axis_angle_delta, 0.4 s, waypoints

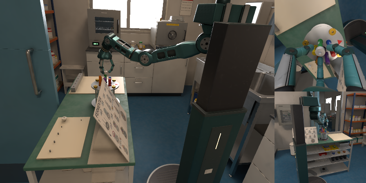R 478 494 246, 0 0 -100, -88 -47 0, 41, tips 0 -29 152, 25 14 152, -25 14 152. Base. Camera -721 589 655, 87 -25 -43, -25 -97 5

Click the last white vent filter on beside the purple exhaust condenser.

position: 0.8 -1.4 5.0; rotation: 0.03 -0.03 -1.00 1.7; gripper: 4.1; thumb: 0.0 0.0 0.0; index: 0.0 0.0 0.0; middle: 0.0 0.0 0.0
base: 0.0 0.0 0.0
